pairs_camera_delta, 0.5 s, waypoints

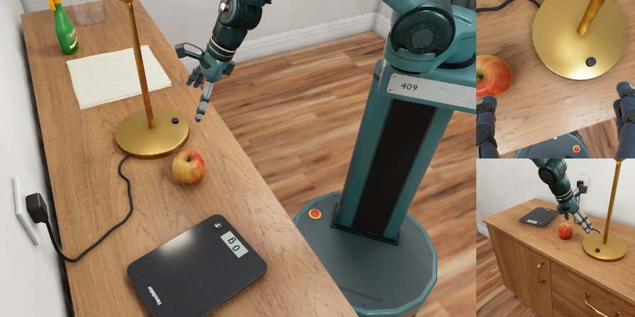R -97 -138 933, -45 67 60, -17 -72 67, 106, tips 0 -64 122, 10 63 123, -10 63 123. Camera 1492, 0 -72 -70

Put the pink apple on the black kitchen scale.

position x=+30 y=+77 z=-67 rotation rx=-2.2 ry=-1.4 rz=-2.6 thumb thumb_x=+0 thumb_y=+0 thumb_z=+0 index index_x=+0 index_y=-1 index_z=+0 middle middle_x=+0 middle_y=-1 middle_z=+0
